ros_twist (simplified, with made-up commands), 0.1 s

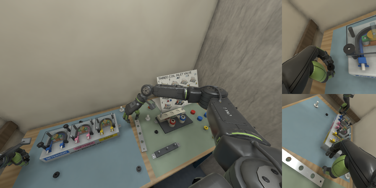R 474 -122 957, 0 0 -100, 3 100 0, 33, tips 15 23 124, 23 70 125, 6 71 125, -10 41 65, -22 40 59. L 474 440 908, 0 0 -100, -87 -50 0, 18, tips 15 -29 124, 24 -62 126, 7 -63 125, -10 -40 61, -21 -39 55. Base. Camera 103 -31 1454, 73 -30 -61, -37 -93 0

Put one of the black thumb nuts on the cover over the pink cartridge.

right_twist: {linear: {x: 0.000, y: 0.000, z: 0.000}, angular: {x: 0.00, y: 0.00, z: 0.00}}
right_gripper: {position: 0.032}
right_thumb: {thumb_x: 0.000, thumb_y: 0.000, thumb_z: 0.000}
right_index: {index_x: 0.000, index_y: 0.000, index_z: 0.000}
right_middle: {middle_x: 0.000, middle_y: 0.000, middle_z: 0.000}
right_ring: {ring_x: 0.000, ring_y: -0.007, ring_z: 0.011}
right_little: {little_x: 0.000, little_y: 0.000, little_z: 0.000}
left_twist: {linear: {x: 0.025, y: -0.144, z: 0.233}, angular: {x: 0.00, y: 0.00, z: -0.17}}
left_gripper: {position: 0.003}
left_thumb: {thumb_x: 0.000, thumb_y: 0.000, thumb_z: 0.000}
left_index: {index_x: 0.000, index_y: 0.000, index_z: 0.000}
left_middle: {middle_x: 0.000, middle_y: 0.000, middle_z: 0.000}
left_ring: {ring_x: 0.000, ring_y: 0.000, ring_z: 0.000}
left_little: {little_x: 0.000, little_y: 0.000, little_z: 0.000}
cmd_vel: {linear: {x: 0.000, y: 0.000}, angular: {z: 0.00}}
